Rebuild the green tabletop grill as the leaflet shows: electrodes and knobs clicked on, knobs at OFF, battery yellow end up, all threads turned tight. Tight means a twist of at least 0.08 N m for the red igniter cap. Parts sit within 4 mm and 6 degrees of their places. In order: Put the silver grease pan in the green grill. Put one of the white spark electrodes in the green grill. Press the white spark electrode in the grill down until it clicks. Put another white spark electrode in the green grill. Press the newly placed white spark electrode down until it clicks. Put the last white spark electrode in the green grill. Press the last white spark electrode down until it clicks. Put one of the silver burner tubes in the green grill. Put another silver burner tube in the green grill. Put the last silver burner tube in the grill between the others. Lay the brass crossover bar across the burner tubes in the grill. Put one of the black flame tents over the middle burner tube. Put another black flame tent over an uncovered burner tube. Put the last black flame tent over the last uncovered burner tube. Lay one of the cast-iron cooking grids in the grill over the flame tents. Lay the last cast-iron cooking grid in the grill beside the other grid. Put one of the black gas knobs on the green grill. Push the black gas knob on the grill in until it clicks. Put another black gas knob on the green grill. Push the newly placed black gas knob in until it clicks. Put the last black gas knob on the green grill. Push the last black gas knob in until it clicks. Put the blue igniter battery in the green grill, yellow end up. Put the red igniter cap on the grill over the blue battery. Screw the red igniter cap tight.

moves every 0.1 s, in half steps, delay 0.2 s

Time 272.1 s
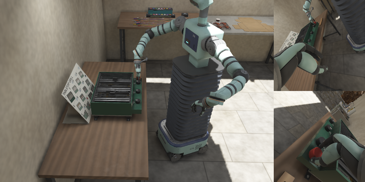C536 R507764657500600501485501401016t512519604i512559606m506536556e533705747 L593730508500600501563500422026t513480605i518442605m504441605e657686539

R503498505500620502500t503513497m500501499
R503498505500620502500
R503498503500620502500
R503498503502618502500
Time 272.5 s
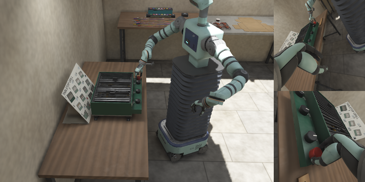C536 R507764657501600500415501447016t512519604i512559606m506537554e542720743 L593730508500600500563500422026t513480605i518442605m504441605e657686539

R503498503502618502500
R503496503502616502500
R508498502504580501500
R508498502504532501500
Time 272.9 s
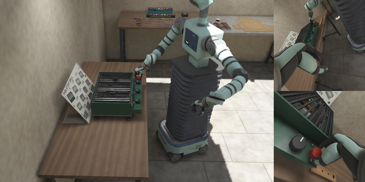C536 R506764657501600499402501522017t514518605i512558606m506537553e557735718 L593730509500600500563500422026t513480605i518442605m504441605e657686539

hold
hold
Rt499511497i502485496
R506498501t499505499i501494499
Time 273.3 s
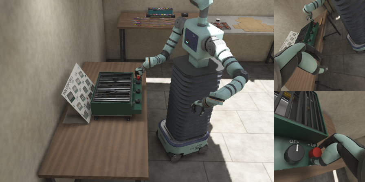C536 R506764657500600500423500564016t514519604i512558606m506537553e565737704 L593730508500600500563500422026t513480605i518442605m504441605e657686539

R508498502t499500500i500501500
R508498502500492500500t500499500i500501500
R503496503498454500500t500497500i500501500e467496562
R502496502498412500500t500497500
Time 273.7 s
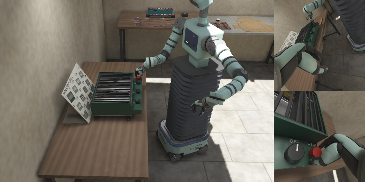C536 R507764657500600500423499563017t515519604i513560606m506537553e565737704 L593730508500600500563500422026t513480605i518442605m504441605e657686539

R503498503500390498500t499495500i500502499e415456637
R503500503500382498500t499495500i501505499m500499504
R502500502500382498500t499497500m500500505
R502498502500380498500m500500505
